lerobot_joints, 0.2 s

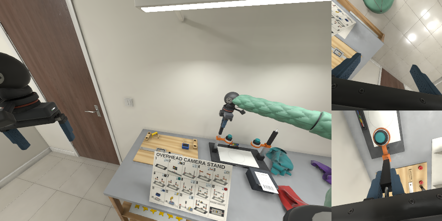R joints 59 83 -62 107 86 -88 -37, 644 -616 300, 0 1 -100, -87 50 0, 17. L joints 107 64 -82 136 -68 100 -106, 499 252 538, 0 0 -100, 0 100 0, 110. Torso joints 862. Base. Camera 147 -29 797, 83 -25 -50, -29 -96 0
{"right_j1.pos": 58.9, "right_j2.pos": 83.4, "right_j3.pos": -61.6, "right_j4.pos": 107.2, "right_j5.pos": 86.2, "right_j6.pos": -87.8, "right_j7.pos": -37.0, "right_grip.pos": 16, "left_j1.pos": 107.0, "left_j2.pos": 64.4, "left_j3.pos": -82.1, "left_j4.pos": 136.1, "left_j5.pos": -68.1, "left_j6.pos": 100.4, "left_j7.pos": -105.8, "left_grip.pos": 100, "t1.pos": 862.4, "forward.pos": 0.0, "left.pos": 0.0, "turn_left.pos": 0.0}

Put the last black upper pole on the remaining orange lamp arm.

{"right_j1.pos": 58.7, "right_j2.pos": 83.5, "right_j3.pos": -61.6, "right_j4.pos": 107.1, "right_j5.pos": 86.2, "right_j6.pos": -87.6, "right_j7.pos": -37.1, "right_grip.pos": 0, "left_j1.pos": 107.0, "left_j2.pos": 64.4, "left_j3.pos": -82.1, "left_j4.pos": 136.1, "left_j5.pos": -68.1, "left_j6.pos": 100.4, "left_j7.pos": -105.8, "left_grip.pos": 100, "t1.pos": 862.5, "forward.pos": 0.0, "left.pos": 0.0, "turn_left.pos": 0.0}
